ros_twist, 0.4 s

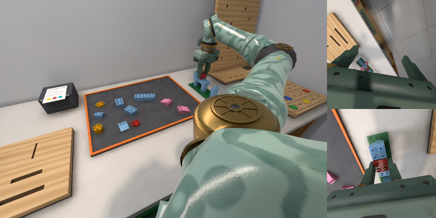R 208 -756 83, 2 -2 -100, -73 -68 0, 31. L 511 110 236, 1 0 -100, 0 100 0, 110. Base. Head -73 39. Camera 207 -82 389, 23 -74 -64, -96 -29 0

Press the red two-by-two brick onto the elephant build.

right_twist: {linear: {x: 0.007, y: -0.003, z: -0.002}, angular: {x: 0.00, y: 0.00, z: 0.00}}
right_gripper: {position: 0.000}
left_twist: {linear: {x: 0.000, y: 0.000, z: 0.000}, angular: {x: 0.00, y: 0.00, z: 0.00}}
left_gripper: {position: 0.110}
cmd_vel: {linear: {x: 0.000, y: 0.000}, angular: {z: 0.000}}
head: {pan: 0.00, tilt: 0.00}
